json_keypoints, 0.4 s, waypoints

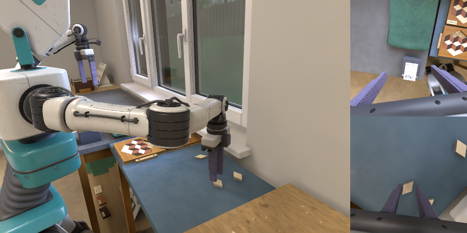R 469 -430 39, 0 1 -100, 98 20 0, 40. L 399 347 317, 0 0 -100, 0 -100 0, 128. Base. Camera -97 -848 505, 64 69 -33, 72 -69 -6
{"right": {"points": [468.6, -431.0, 158.8, 439.5, -436.4, 38.7, 497.9, -424.5, 38.8]}, "left": {"points": [399.4, 346.8, 436.6, 399.3, 272.7, 316.7, 399.4, 420.7, 316.5]}, "base": [0.0, 0.0, 0.000]}

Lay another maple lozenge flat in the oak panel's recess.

{"right": {"points": [468.3, -437.1, 156.3, 439.3, -443.1, 36.2, 497.8, -431.3, 36.4]}, "left": {"points": [399.6, 347.0, 436.2, 399.5, 273.0, 316.3, 399.6, 421.0, 316.2]}}
